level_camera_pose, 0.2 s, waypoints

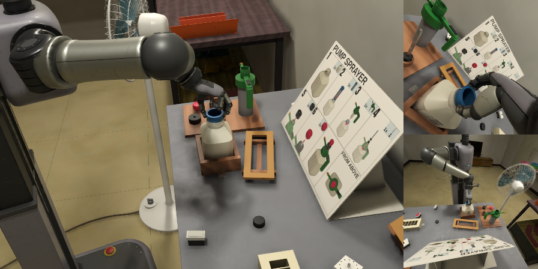R -13 636 971, 3 100 -8, 100 -3 4, 37, tips 13 13 104, 20 62 105, 5 63 105, -8 36 47. Base. Camera 796, -5 59 81, 100 8 0
R497659493503600492600497504037t500500500i500500500m500500500r500500500 B500500500

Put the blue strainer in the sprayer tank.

R497660493503600493600497504022t500512499i499495499m500493498
